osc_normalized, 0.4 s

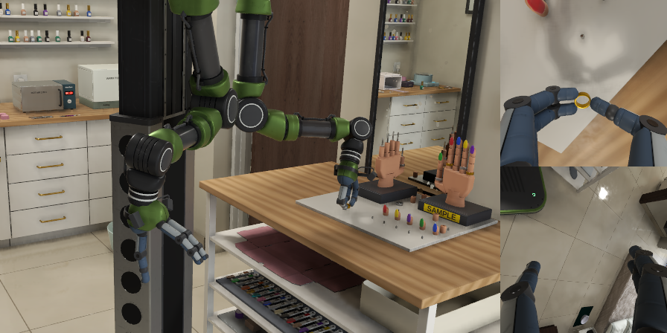R 142 -372 102, 50 0 -87, 87 0 50, 126, tips 0 -75 146, 12 74 147, -12 74 147. L 333 363 35, 1 13 -99, -7 -99 -13, 15, tips 0 17 129, 12 -15 131, -12 -15 130. Base. Camera 708 -1375 637, -36 89 -27, 92 38 4

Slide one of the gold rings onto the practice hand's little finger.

[0.000, 0.000, 0.000, 0.000, 0.000, 0.000, -1.00, 0.000, 0.000, 0.000, 0.000, 0.000, 0.000, 0.000, 0.000, 0.000, -0.034, 0.058, 0.073, 0.144, -0.034, -0.423, 0.80, 0.000, 0.000, 0.000, 0.000, 0.000, 0.000, 0.000, 0.000, 0.000, 0.000, 0.000, 0.000]
